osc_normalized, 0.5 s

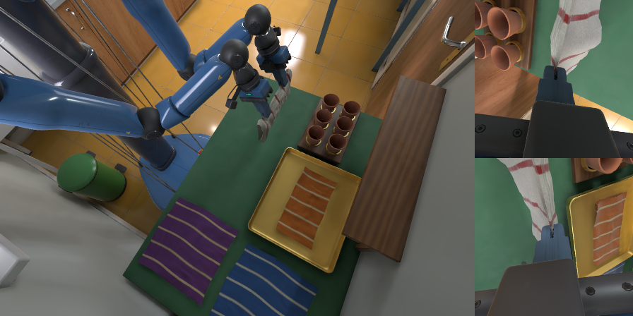R 493 192 163, 45 0 -89, 89 1 45, 2. L 491 333 165, 45 0 -89, -89 -1 -45, 2. Base. Camera 656 -197 796, -25 30 -92, 87 48 -8

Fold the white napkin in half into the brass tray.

[0.016, -0.072, 0.004, 0.003, -0.027, 0.001, 0.93, 0.019, -0.078, 0.003, 0.000, -0.027, -0.001, 0.94, 0.000, 0.000, 0.000]
